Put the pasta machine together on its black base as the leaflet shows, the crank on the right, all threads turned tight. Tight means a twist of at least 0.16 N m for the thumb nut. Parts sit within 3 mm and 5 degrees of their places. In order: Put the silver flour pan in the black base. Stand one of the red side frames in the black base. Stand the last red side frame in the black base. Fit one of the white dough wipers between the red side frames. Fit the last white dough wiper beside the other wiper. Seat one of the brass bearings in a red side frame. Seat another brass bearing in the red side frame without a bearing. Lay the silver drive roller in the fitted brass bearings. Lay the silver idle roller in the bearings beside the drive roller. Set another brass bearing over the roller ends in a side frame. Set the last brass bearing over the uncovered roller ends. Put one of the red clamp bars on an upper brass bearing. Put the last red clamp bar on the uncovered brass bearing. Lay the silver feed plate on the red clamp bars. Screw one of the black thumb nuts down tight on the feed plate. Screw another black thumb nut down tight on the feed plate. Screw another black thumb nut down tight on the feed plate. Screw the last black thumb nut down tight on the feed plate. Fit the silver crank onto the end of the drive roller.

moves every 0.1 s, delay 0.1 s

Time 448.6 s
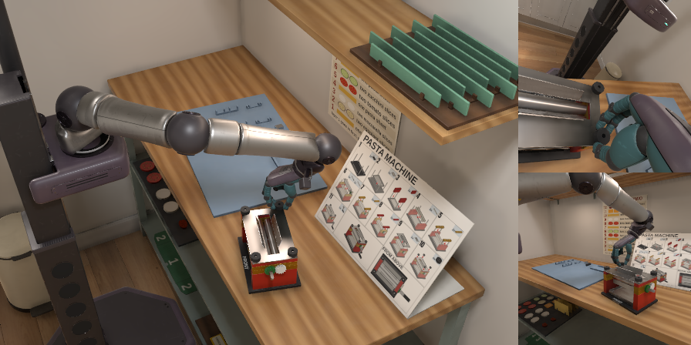C540 R513782557500600500412500548017t515531624i524563625m506563626r490542556l478542551e457704530

R499500498500571500500e455506445
R499499499500571499500e447509442
R499499499501571499500
R499499499501571499500e439498452
R499499499501571499500
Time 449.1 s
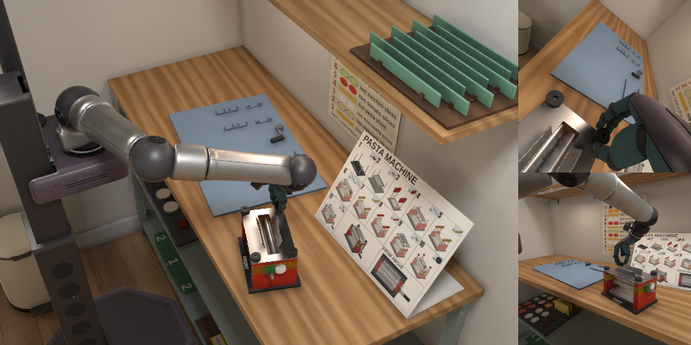C540 R512783557500600499493501600017t515531624i524563625m506563626r490542556l478542551e437705509

R499499499501568499500
R498499499501549498500
R498499499501528498500
hold
R499499499t501516495i498491497r500501499
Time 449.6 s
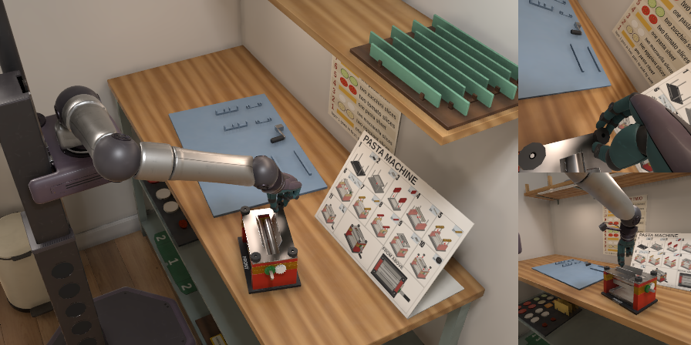C540 R512782557500600501553499585017t516530624i524563625m506563626r490542556l478542551e425696503

hold
hold
R499499499500499500500t500508498i500496499m500494498
R499499499499497500500t501500500i501500500m500499500
R499499499499491500500t500498500i500502500m500502500
R499499500499482499500t500496500i500504500m500504500
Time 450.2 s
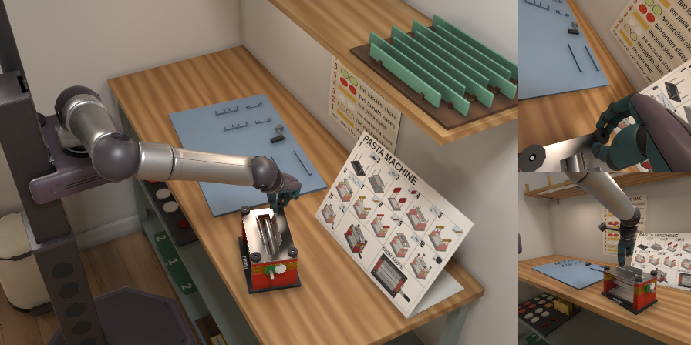C540 R512782557500600500552500585020t516529624i524565625m506564626r490543555l478542551e425696503

R499500500499465500500t500493500i499507500m500508499r500498502l500499501
R499500500499448500500t499494500i500507500m500508499r500499503l501498505
R500499500499436500500i500503500m500504499r500498507l500499504
R500499501500430500500l501498504
R500499501500429501500i500499500m500499500l501499504
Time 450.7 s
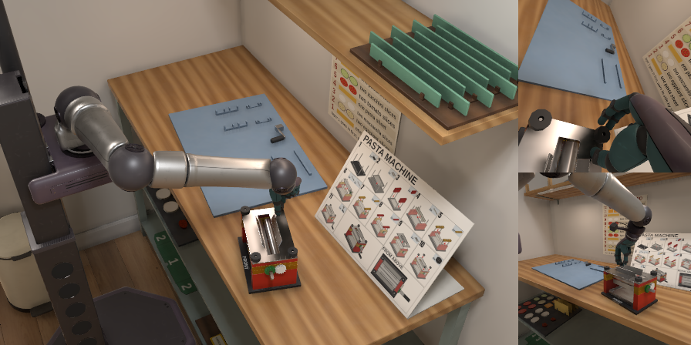C540 R512783556501600499504501600035t515523624i524572625m506573625r490541559l478540554e433706506

R500499501500428501500r500500502l501499504
R500499501499428501500r500500502l500500502
R499499501499428501500r500500502l500500502
R499498501498428501500r500500502l500500501
R500498501498429500500e527475545
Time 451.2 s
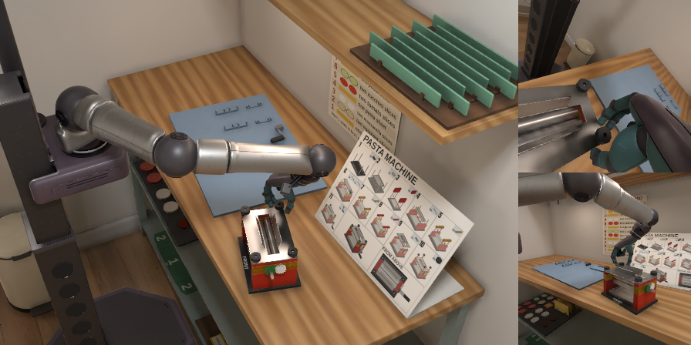C540 R513783556501600500417501556034t515522624i524571625m506572625r490540565l479539559e454711525

R500498501498429500500e520462542
R500498501498428500500e512456535
R499498501498428501500
R499498501499428501500
R498498501499429501500
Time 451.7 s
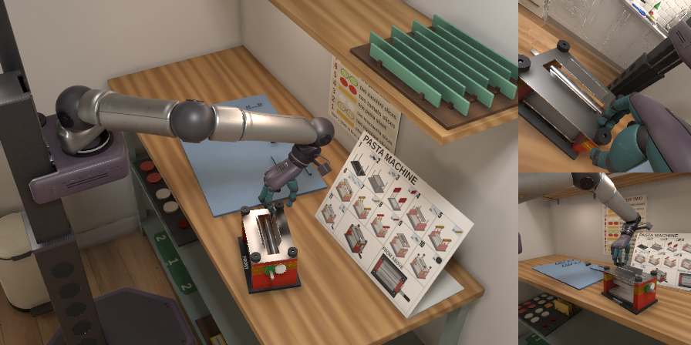C540 R513783557502600500409501458034t515522624i524571625m506572625r490540566l479539560e461698540

R498498501499433501500
R498499501499451500500
hold
hold
R501499500500498500500m501500500
